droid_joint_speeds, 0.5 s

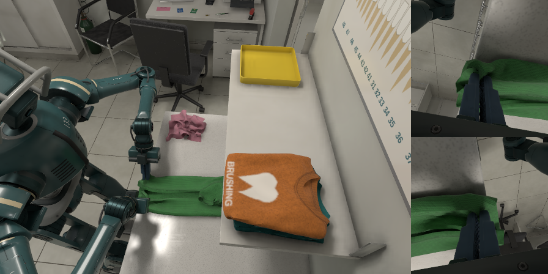R joints 86 52 -97 131 -92 55 -12, 328 -68 951, 0 49 -87, -100 1 1, 3. L joints 73 45 -83 129 -98 65 -9, 329 38 951, -1 -49 -87, 100 -1 0, 4. Torso joints 407. Base. Camera 593 -430 1813, -4 62 -78, 100 6 0

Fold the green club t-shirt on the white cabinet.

[0.05, 0.01, 0.05, -0.02, 0.06, 0.04, -0.04, 0.99, 0.06, -0.01, 0.04, -0.02, 0.05, 0.04, -0.01, 0.96, 0.000, 0.000, 0.000, 0.000]
